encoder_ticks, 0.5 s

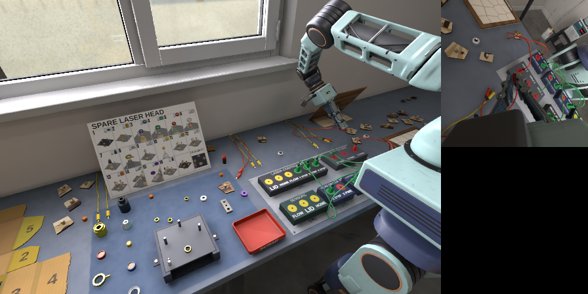R joints -11 72 -41 75 12 77 79, 429 -205 110, -64 -27 -72, -76 32 56, 10. Torso joints 453. Base. Camera -118 592 587, 76 -32 -57, -41 -91 -4
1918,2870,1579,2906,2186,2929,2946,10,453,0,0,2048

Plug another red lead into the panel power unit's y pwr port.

1942,2742,1770,3011,2067,2932,2429,0,453,0,0,2048
